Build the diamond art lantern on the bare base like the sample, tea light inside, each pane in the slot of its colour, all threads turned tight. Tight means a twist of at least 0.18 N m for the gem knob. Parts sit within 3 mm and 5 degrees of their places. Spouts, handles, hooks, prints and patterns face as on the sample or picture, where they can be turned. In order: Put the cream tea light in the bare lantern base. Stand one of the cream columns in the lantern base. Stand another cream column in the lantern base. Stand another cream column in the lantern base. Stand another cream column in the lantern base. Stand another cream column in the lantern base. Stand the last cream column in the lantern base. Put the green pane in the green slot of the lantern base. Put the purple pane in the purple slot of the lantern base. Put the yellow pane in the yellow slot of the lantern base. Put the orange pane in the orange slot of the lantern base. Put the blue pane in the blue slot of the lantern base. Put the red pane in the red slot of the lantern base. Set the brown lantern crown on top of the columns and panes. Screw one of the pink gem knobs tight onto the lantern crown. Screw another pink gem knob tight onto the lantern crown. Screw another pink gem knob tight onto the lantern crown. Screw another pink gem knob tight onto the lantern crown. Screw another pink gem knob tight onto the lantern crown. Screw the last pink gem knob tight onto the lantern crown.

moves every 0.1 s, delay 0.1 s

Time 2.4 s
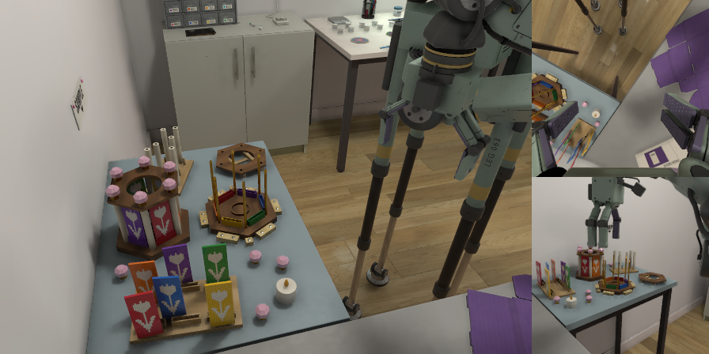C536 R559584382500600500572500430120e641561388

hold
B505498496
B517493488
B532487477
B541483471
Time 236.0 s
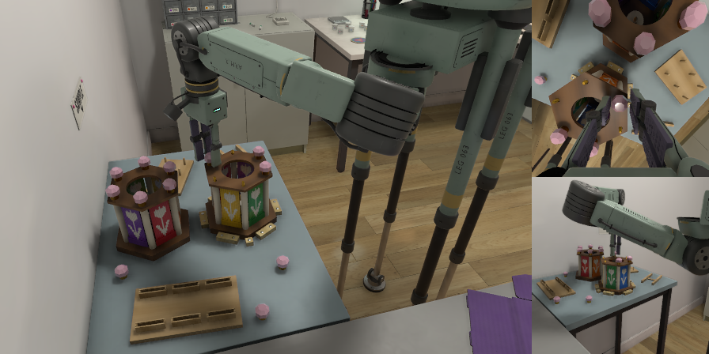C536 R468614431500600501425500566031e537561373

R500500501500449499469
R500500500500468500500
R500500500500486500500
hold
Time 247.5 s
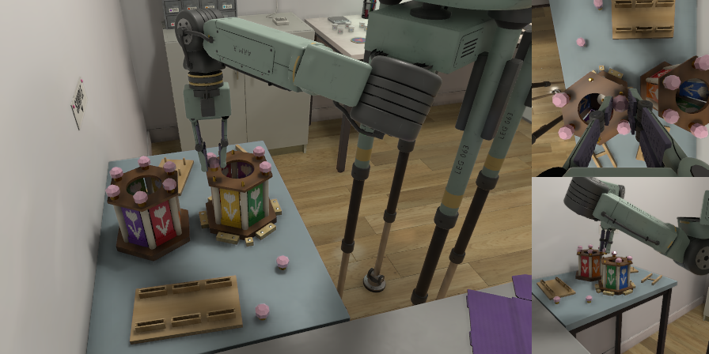C536 R471609419502598483401500486024e541556374

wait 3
R500500499
R500502497
R500504495
R500504495
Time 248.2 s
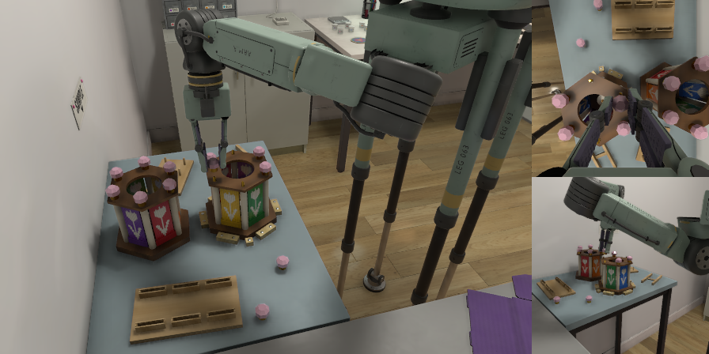C536 R471609418502598483401500486024e541556374

R501504496
R501504497
R500505498
R500506500
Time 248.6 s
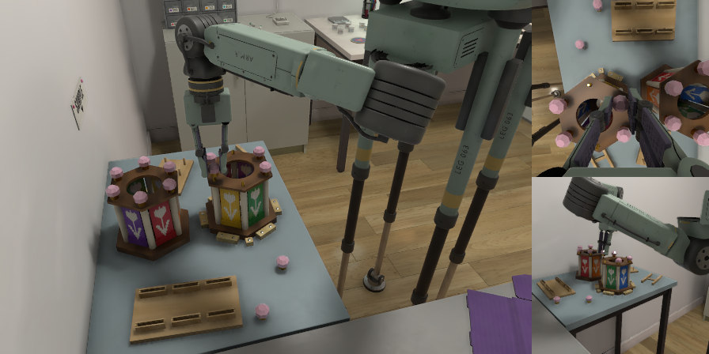C536 R472611417502598483401500486024e542557373

R500506500
R500506500
hold
hold
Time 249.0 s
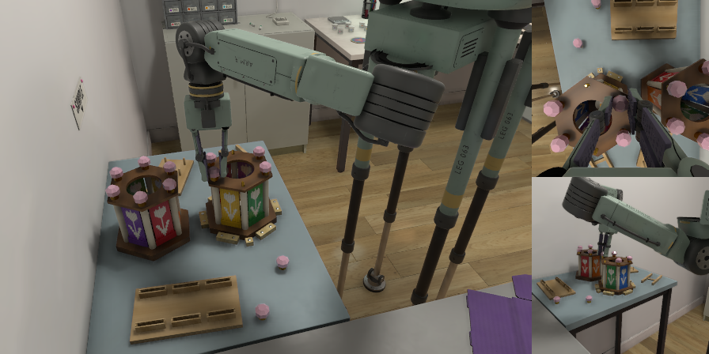C536 R471613417502598483401499486024e542558372

hold
hold
R500500500500515499500
R501500500500531499500
R501500499501546500500
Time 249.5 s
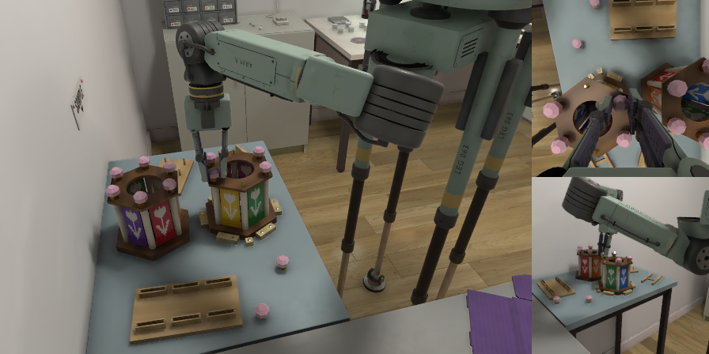C536 R471613417501598483400500494024e542559372

R501500499501556499500e511528486
R501500499500562499500
R501500499500562500500
R500500499501561500500
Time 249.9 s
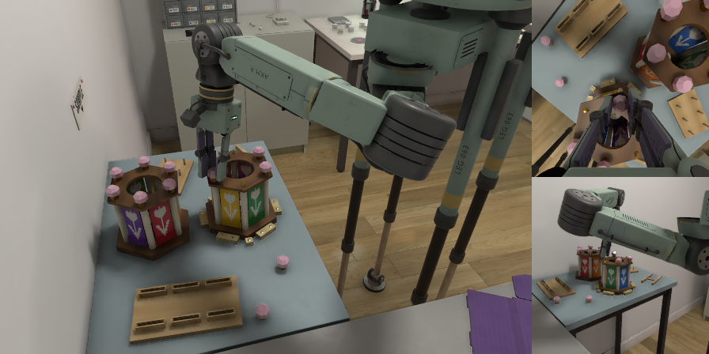C536 R472613416489599487423500564024e547569367

R500500498501561499500e506534491
R500500498500563500500
R500500499501563500500e505523495
R499500499501563500500e502512498
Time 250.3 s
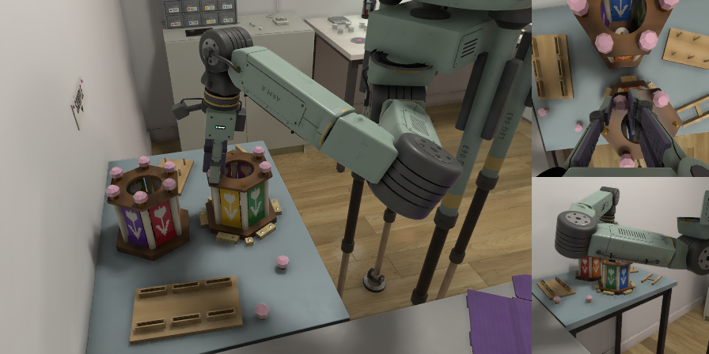C536 R472614416483599500499499600024e550582363

R499500499501563500500e501504499
R499500499501563500500e498500500
R499500500501563500500e497488502
R499500500501563500500e494481504
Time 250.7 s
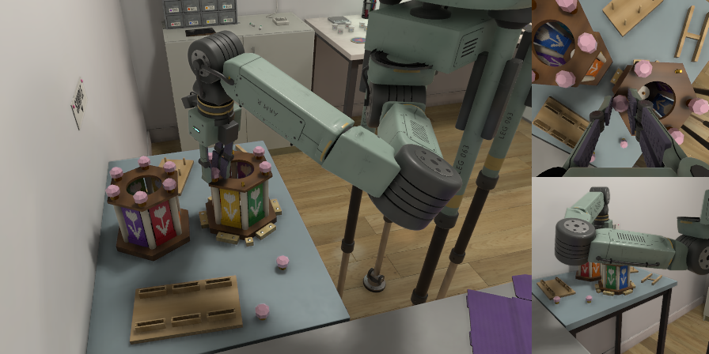C536 R472614416490599514578499563024e550584363

R498500500501564500500e490474507
R498500500501564500500e488474508
R499500501501563500500e484476510
R499500501500562500500e483480510
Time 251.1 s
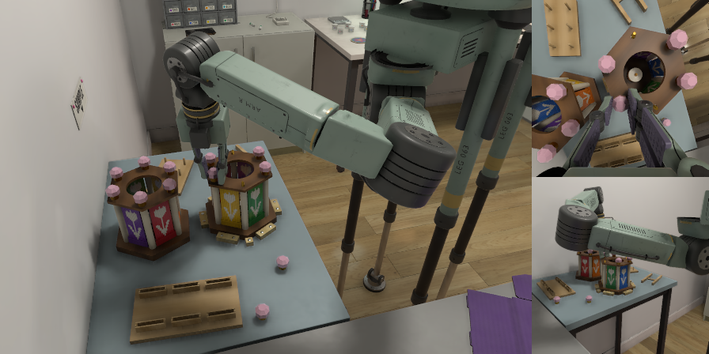C536 R471614416505598517598499479024e546575365

R499500501500562500500e483484510
R499500501501562500500e484486510
R499500501501562500500e485493508
R500500501501552500500e491491506
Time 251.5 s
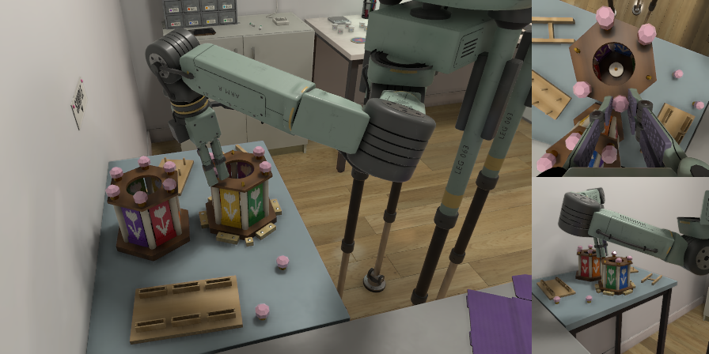C536 R471614416517598508545499411024e539568369

R500500501501543501510e495494504
R500500501501524501507
hold
hold
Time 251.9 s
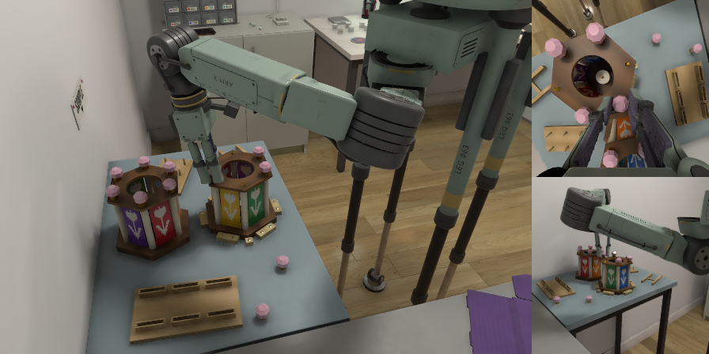C536 R471614416518598497487500401029e537566371

R500500500500498500500
R500500500500491500500
R500500500500479500500
R500500499500462500500
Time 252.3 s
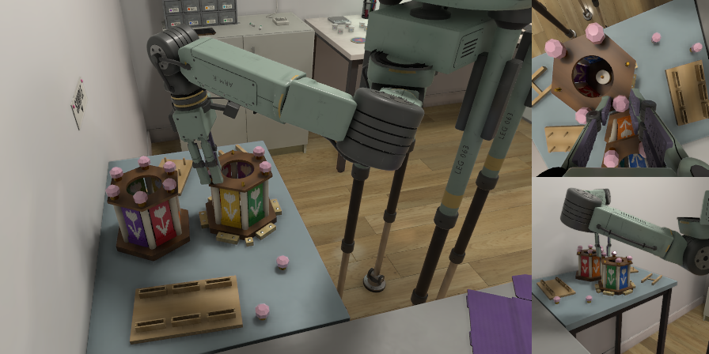C536 R471614416518598498491500400031e537566371

R500500498499447501500e518485499
R500500499499440502500
R501500500498438502500e523492496
R501500499497437502500e519505493
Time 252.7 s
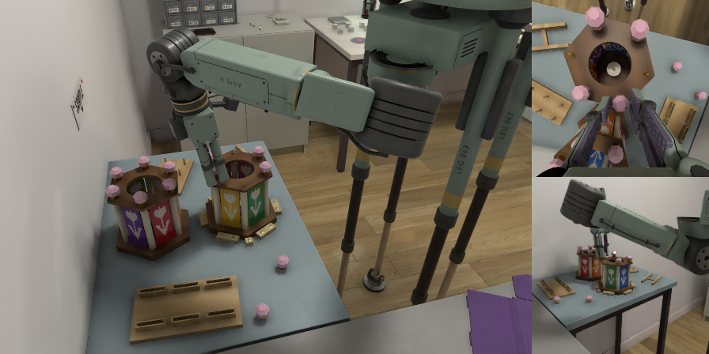C536 R471614416514599508555499416031e543560371

R501500499497438502500e518501495
R500500500496438501500e516497497
R501499500495439500500e512492500
R500500500496441499500e505497500
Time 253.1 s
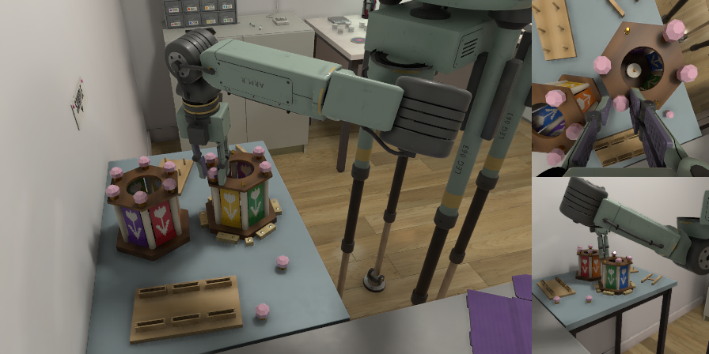C536 R471614416502599511600499490031e551560369

R500500500496440499500e500503499
R500500501496439498500e494509498
R500500501497438497500e492507499
R500500500498438497500e494502500
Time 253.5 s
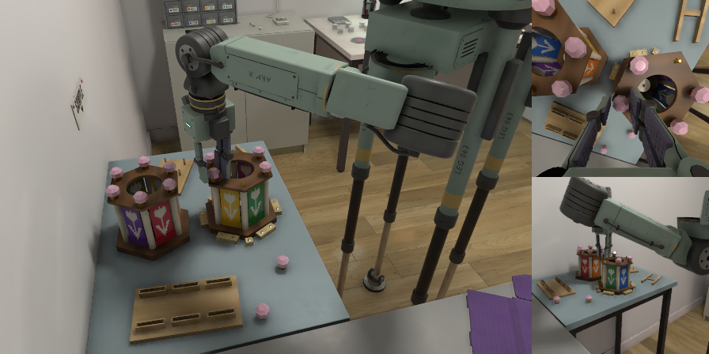C536 R471614416497600504573499568031e551561369

R500500500499438497500e494501501
R500500500499437498500e495502500
R500500500500437498500e497500501
R501500500500438499500e499498501
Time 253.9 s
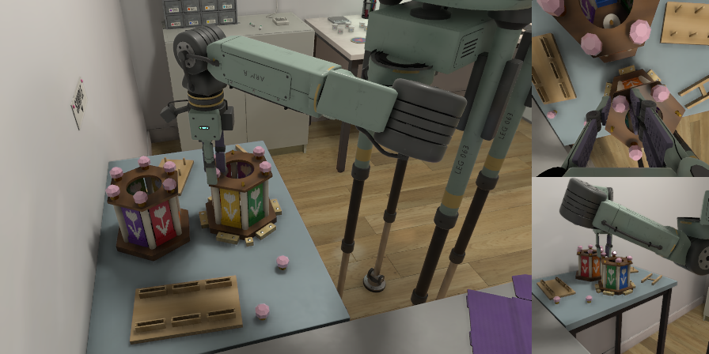C536 R471614416500600500493500600031e548562369

R501500500500438499500e501497501
R500500500499437500500e499501500
R500500500499438500500e500498501
R500500500500450500500e499503499
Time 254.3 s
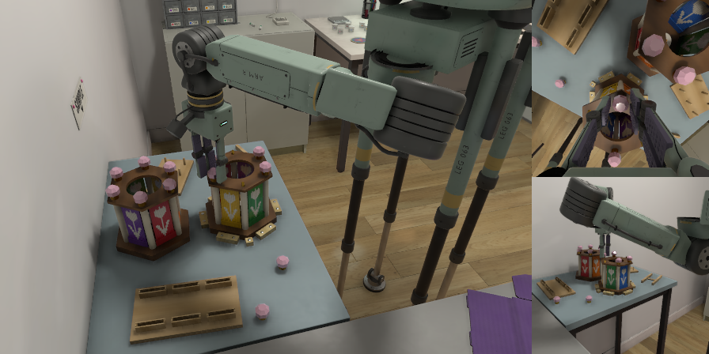C536 R471614416500600500418500558031e548561369

R500500500500465500469e499505498
R500501500500481500500
hold
hold
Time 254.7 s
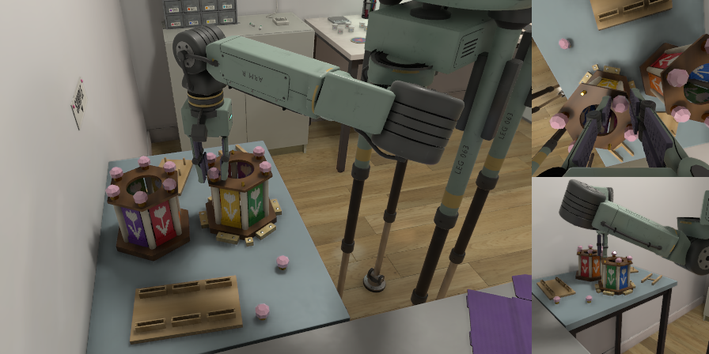C536 R471614416500600500400500507028e548562369

hold
hold
hold
hold
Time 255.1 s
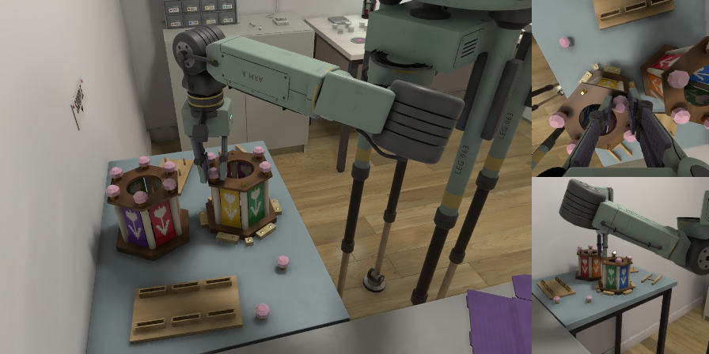C536 R471614416500600500400500506024e548562369

hold
R500499500500507500500
R500499500501518500500
R500499500501535500500
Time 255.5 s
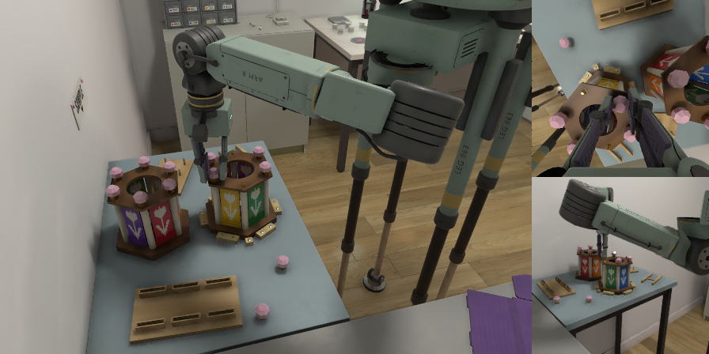C536 R471614416500600500400500510024e548562369

R500499500500550500500e492523494
R500500500500560500500e492521495
R500500500501562500500e497506499
R500499500501562500500e500503499
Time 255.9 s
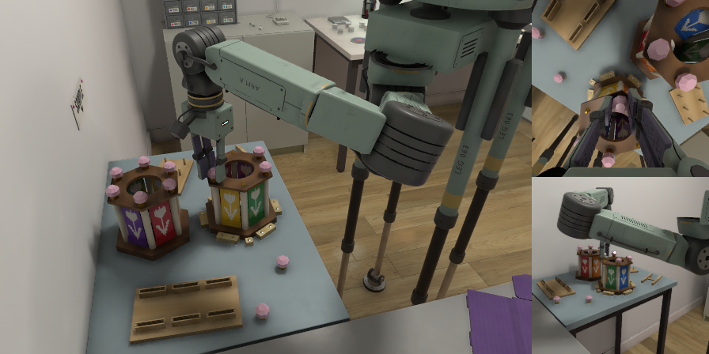C536 R471614416501600500426500568024e545570367

R500499500501564500500e501500500
R500499500501562500500e500502499
R500499500501563500500e501498500
R500500500501563500500e500502499
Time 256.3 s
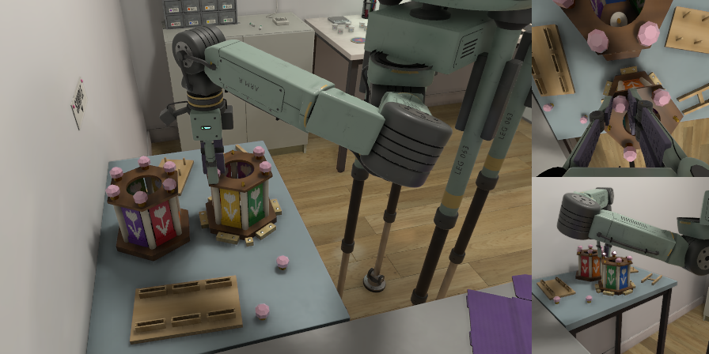C536 R471614416500600500505500600024e545570367

R500500500501563500500e501500500
R500500500501562500500e500502500
R500500500501562500500e501499500
R500499500501563500500
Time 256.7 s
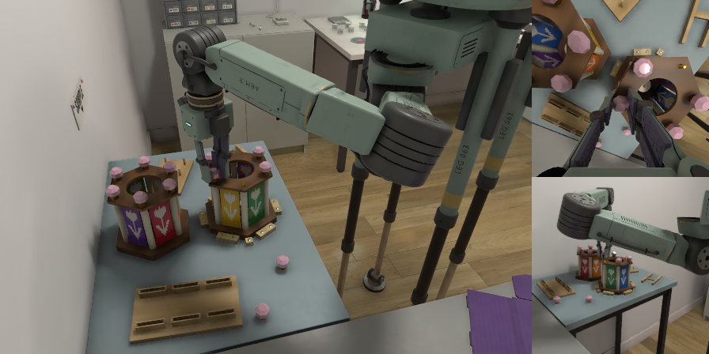C536 R471614416500600500581500559023e545570367

R500499500501562499500e499501500
R500500500501564499500e498503500
R500500500500563500500e501496501
R500500500500562500500e498501500
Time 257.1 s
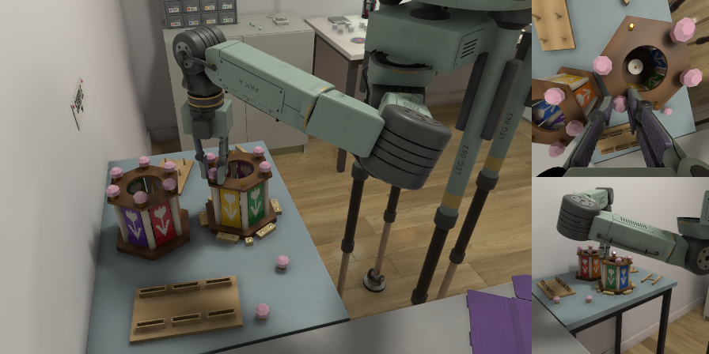C536 R471614416500600500596500473024e545571367

R499499500500563500500e500496501
R499499500500562500500e498502500
R500500500500561500500e501497501
R500500500500550500500e501498500
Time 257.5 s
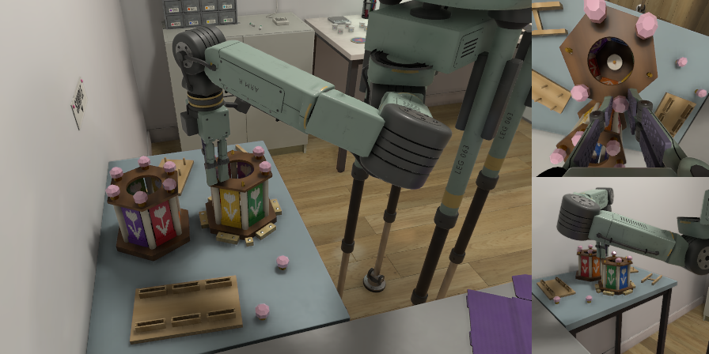C536 R471614416501600500540500408023e545571367

R499499500501535500500
R499499500501519500500
hold
hold
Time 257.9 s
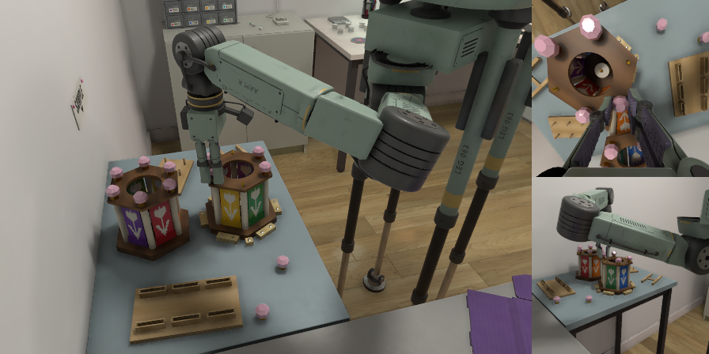C536 R471614416501600500487500401023e544571367

hold
R499499501500500501510
R499499501500498501507
R499499501501490501500
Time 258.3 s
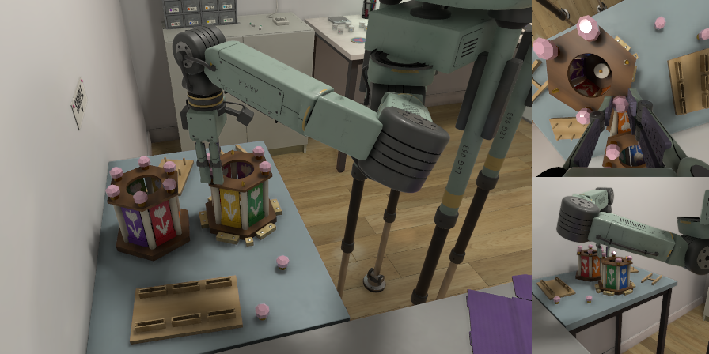C536 R472614416501600500486500401024e544571367

R499500501501479500500
R500500500500462500500
R500500500500447500500e509477505
R500500500500438500500
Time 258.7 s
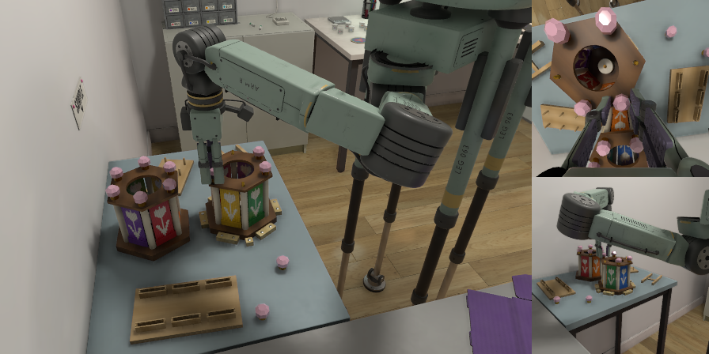C536 R471614417500600500515500401031e545569367

R500499500500438500500e505485504
R500499500501438500500e503493502
R500500499501438500500e500503499
R500500499500438500500e501498501
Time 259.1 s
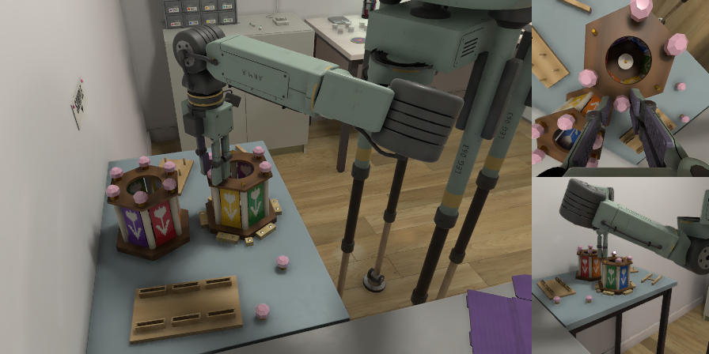C536 R471614417500600500586500449031e548561369

R500500500500437500500e500501500
R500500500500438500500e501498501
R500500500501438500500e500502499
R500500500500438500500e500502499
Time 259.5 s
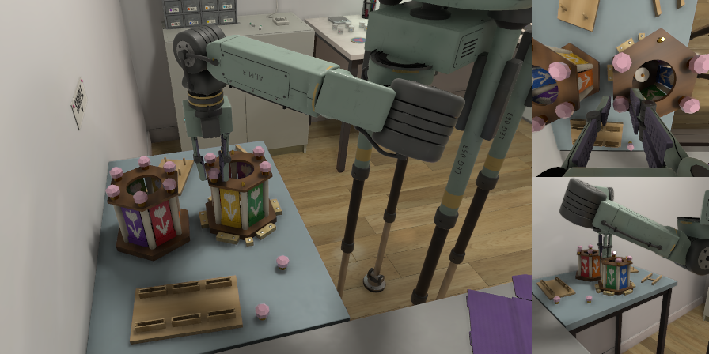C536 R471614416500600500594500535031e548561369

R500500500500437500500e500501499
R500500500500438500500e501499500
R501500500501437500500e501498501
R501500500501437500500e501502499
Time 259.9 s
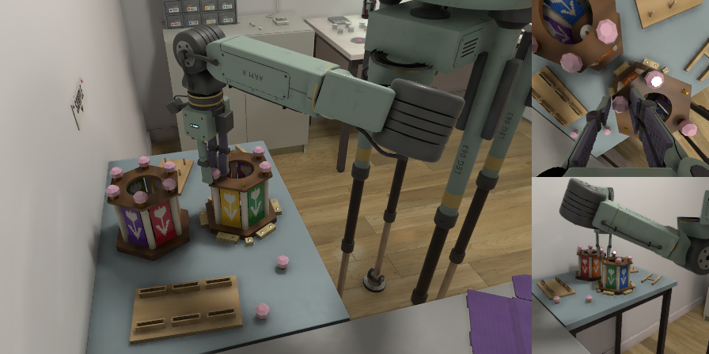C536 R471614416499600500533500594031e548561369

R500500500500437499500e500499500
R500500500500437499500e499502499
R500500500500437500500e501497501
R500500500500437500500e501501499
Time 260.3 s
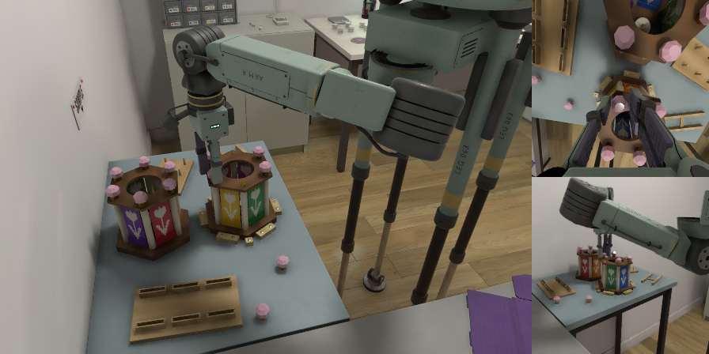C536 R471614416500600500448500585031e548562369

R500500500500440500500e501497501
R500500500500454500500e499504499
R500500500500468500469e499505498
R500500500501484500500
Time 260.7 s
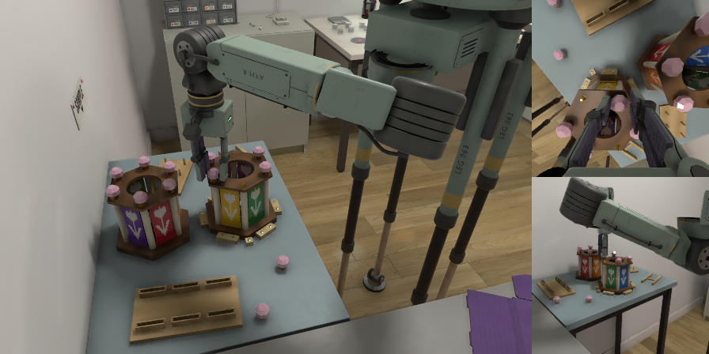C536 R471614416500600500402500520031e548561369

hold
hold
hold
hold
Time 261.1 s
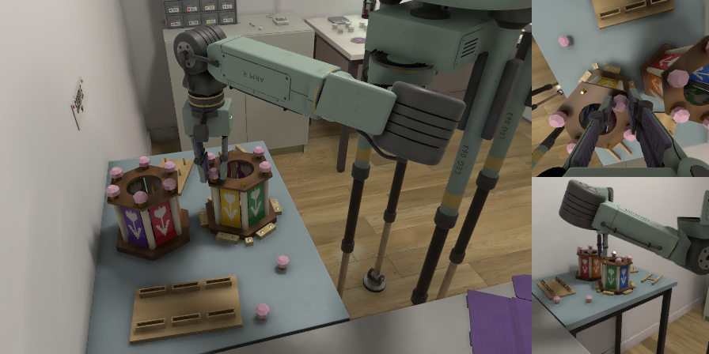C536 R471614416500600501400500506024e548562369

R499500500500502500500
R499500500500509500500
R499500500500521500500
R499500500500539500500
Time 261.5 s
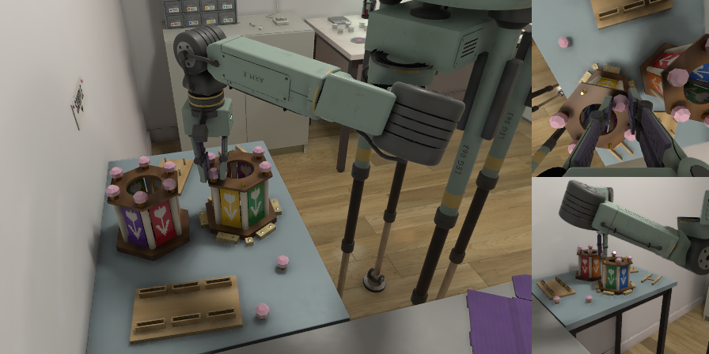C536 R471614416500600501401500511024e548563369

R499500500499553500500
R499500500499562501500
R499500500500563501500e496510498
R499500500500564501500e498506499
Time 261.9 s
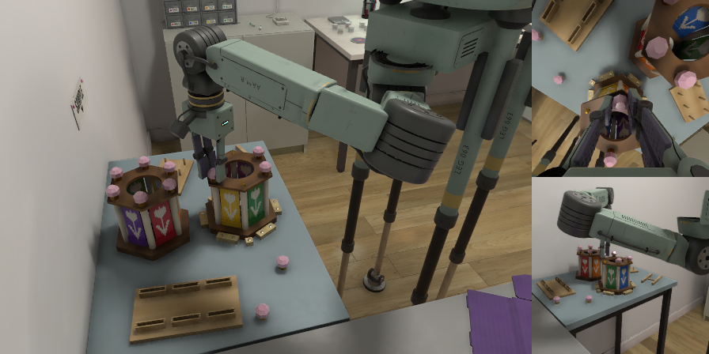C536 R472614416500600500428500570024e546569367

R499500501500564501500e500498501
R498500501500565501500e499502500
R498500501500563501500e500497501
R498500501500564501500e499501500
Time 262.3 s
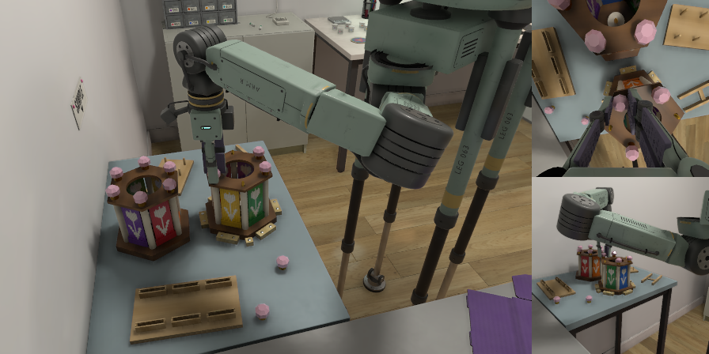C536 R472614416500600500509500600024e545570367

R498500501500564501500e501498500
R499500501500563501500e500503499
R499500501500563501500e502498500
R499500501500564501500
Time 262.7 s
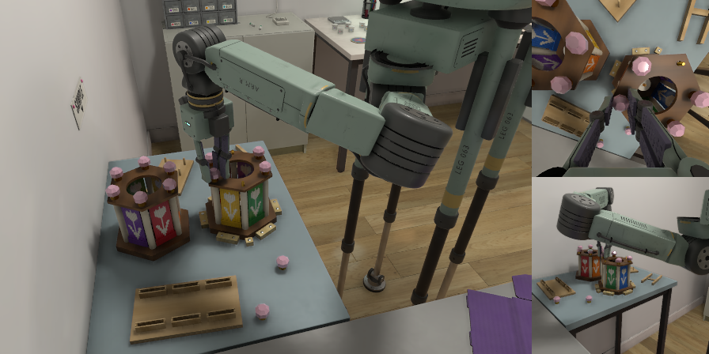C536 R471614416500600500583500556024e545570367

R499500501500563501500e500500500
R499500501500564501500e499502500
R499500502500564501500e502495501
R499500502500564501500e499502500
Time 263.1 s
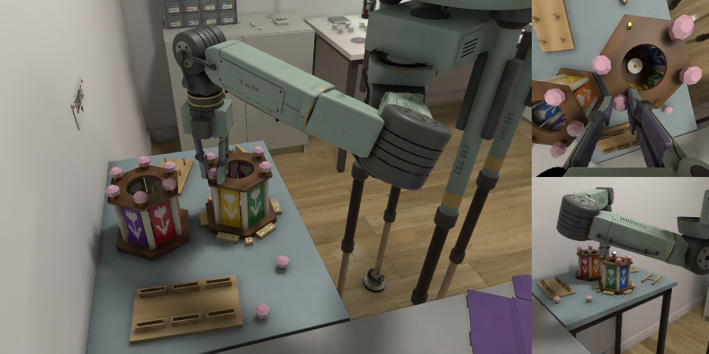C536 R471614416500600500596500471024e545571367

R499500502501563501500e502498500
R500500501501563500500e500503499
R500500501500562501500e500501500
R500500501500548500500e501498500
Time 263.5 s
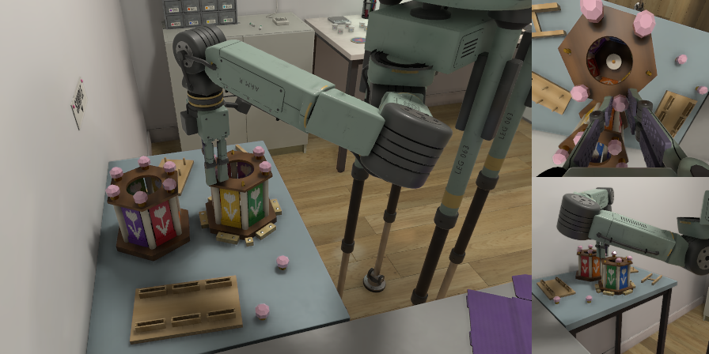C536 R471614416500600500536500407024e545570367

R500500501501532500510
R500500501501516500507
R499500501500506500500
hold
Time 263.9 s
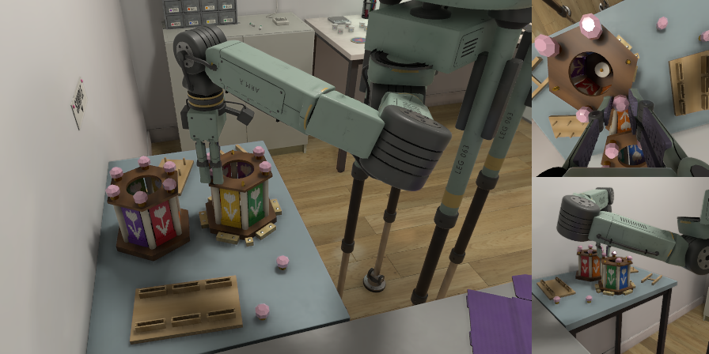C536 R471614416500600501487501401028e545571367

R500500500500498500500
R501500500500490500500
R500500500500479500500
R500500500500462500500e506483504
